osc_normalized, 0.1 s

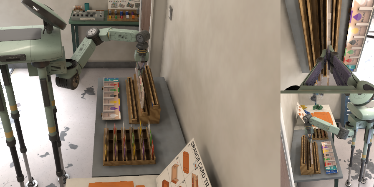R 686 20 210, -2 2 -100, -99 17 2, 1. Base. Camera 222 -1566 1108, 24 81 -54, 97 -26 4

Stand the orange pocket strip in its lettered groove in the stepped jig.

[0.021, 0.002, -0.050, 0.000, 0.000, 0.000, 0.99, 0.000, 0.000, 0.000]
